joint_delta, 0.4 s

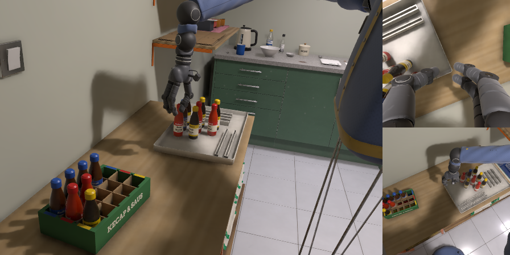R joints 96 52 -114 109 -65 -2 78, 709 -318 201, 4 8 -100, 38 92 9, 31, tips 0 -27 176, 15 26 178, -15 26 178. Torso joints 923. Base. Camera 288 879 663, 26 -88 -39, -95 -31 7

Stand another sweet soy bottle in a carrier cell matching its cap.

R515585483483491512437499t500500500i500500500m500500500 T496 B500500500
